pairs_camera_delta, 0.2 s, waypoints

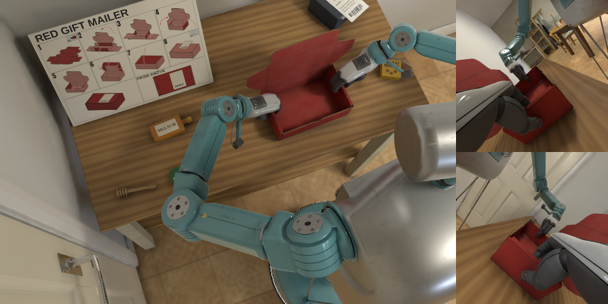R 311 -181 1431, -28 38 88, -88 28 -39, 3, tips 16 33 124, 18 55 123, 6 47 63. L 119 -106 1405, 22 16 96, -87 47 13, 0, tips 15 -35 125, 16 -56 125, 6 -46 62. Base. Camera 2139, 1 -29 -96

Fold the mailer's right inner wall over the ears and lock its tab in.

R: position x=+2 y=+6 z=+16 rotation rx=-0.8 ry=+0.5 rz=-0.3 grip=-3 thumb thumb_x=+2 thumb_y=+28 thumb_z=-12 index index_x=+2 index_y=-20 index_z=-10 middle middle_x=+0 middle_y=-2 middle_z=+1 | L: position x=+0 y=-1 z=+1 rotation rx=-0.2 ry=+0.1 rz=+0.0 grip=-1 thumb thumb_x=+3 thumb_y=-9 thumb_z=-3 index index_x=+1 index_y=+9 index_z=-3 middle middle_x=+0 middle_y=+0 middle_z=+0 | base forward=+0 left=+0 turn_left=+0.0
